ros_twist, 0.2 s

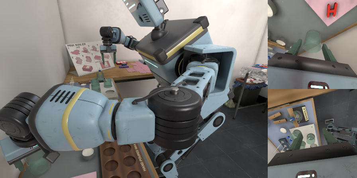R 345 -389 163, 0 0 -100, -100 0 0, 70. L 660 294 50, 19 -35 -91, 87 49 -1, 70. Base. Camera 467 688 408, -25 -88 -40, -96 28 -2

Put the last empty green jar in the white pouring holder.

right_twist: {linear: {x: 0.000, y: 0.000, z: 0.000}, angular: {x: 0.00, y: 0.00, z: 0.00}}
right_gripper: {position: 0.070}
left_twist: {linear: {x: 0.002, y: 0.000, z: -0.010}, angular: {x: 0.00, y: 0.00, z: 0.00}}
left_gripper: {position: 0.070}
cmd_vel: {linear: {x: 0.000, y: 0.000}, angular: {z: 0.00}}
